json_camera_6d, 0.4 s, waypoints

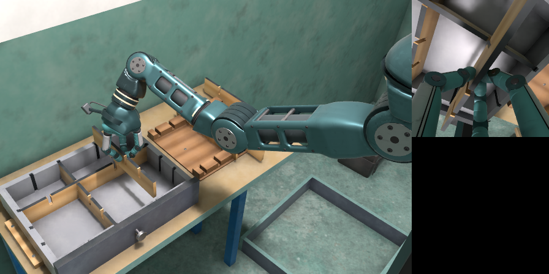R -209 43 1125, -6 76 64, 74 -40 54, 2, tips 0 -15 152, 5 3 151, -6 3 148. Base. Camera 895, 5 -76 -65
{"arm": {"position": [-0.209, 0.043, 1.125], "rotation": [-0.673, -0.507, 0.539, 0.738, -0.403, 0.542], "gripper": 0.002, "thumb": [0.000, -0.015, 0.152], "index": [0.005, 0.003, 0.151], "middle": [-0.006, 0.003, 0.148]}, "base": [0.000, 0.000, 0.000]}

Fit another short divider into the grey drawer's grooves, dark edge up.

{"arm": {"position": [-0.210, 0.049, 1.130], "rotation": [-0.675, -0.506, 0.537, 0.735, -0.406, 0.542], "gripper": 0.026, "thumb": [0.000, 0.013, 0.135], "index": [-0.025, -0.014, 0.123], "middle": [0.020, -0.012, 0.127]}, "base": [0.000, 0.000, 0.001]}
